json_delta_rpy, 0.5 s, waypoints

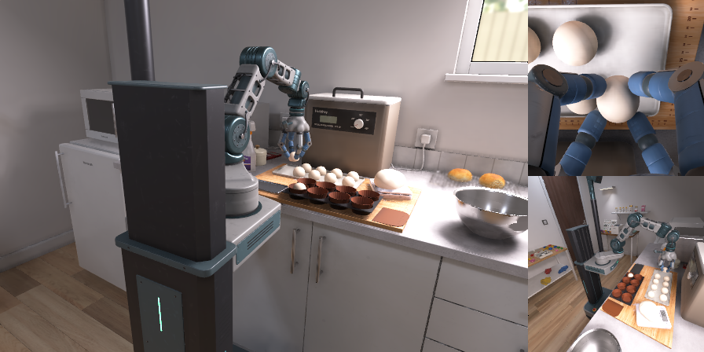R 625 57 946, 0 0 -100, 75 66 0, 36, tips 0 -26 158, 29 0 157, 0 30 157, -27 0 157. Base. Camera -632 -446 1281, 85 43 -31, 46 -89 2

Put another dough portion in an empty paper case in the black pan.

{"arm": {"position": {"x": -140.8, "y": -100.2, "z": 0.1}, "rotation": {"roll": 0.0, "pitch": 0.2, "yaw": 0.0}, "grip": 0.13, "thumb": {"thumb_x": 0.0, "thumb_y": 3.1, "thumb_z": -1.1}, "index": {"index_x": -4.1, "index_y": 0.0, "index_z": -1.4}, "middle": {"middle_x": 0.0, "middle_y": -4.8, "middle_z": -1.3}, "ring": {"ring_x": 5.0, "ring_y": 0.0, "ring_z": -1.9}}}
